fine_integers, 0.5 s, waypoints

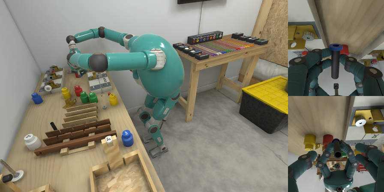R 525 -198 1001, 0 71 -70, -100 0 0, 72, tips 0 -45 145, 12 44 147, -12 45 146. L 524 -161 972, 1 -71 -70, 100 -5 6, 10, tips 0 13 145, 12 -15 146, -12 -14 146. Base. Camera 434 991 1443, -27 -77 -57, -92 38 -7
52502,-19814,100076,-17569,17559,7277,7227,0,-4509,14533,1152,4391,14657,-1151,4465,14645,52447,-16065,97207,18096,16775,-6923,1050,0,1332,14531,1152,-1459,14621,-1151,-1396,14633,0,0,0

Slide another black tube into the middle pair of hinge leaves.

52683,-24369,102684,-18946,16420,6356,7247,0,-4541,14534,1151,4360,14651,-1152,4506,14664,48093,-13615,97672,19711,18564,-4972,0,0,68,13989,1152,-515,14276,-1151,-471,14294,4,7,0
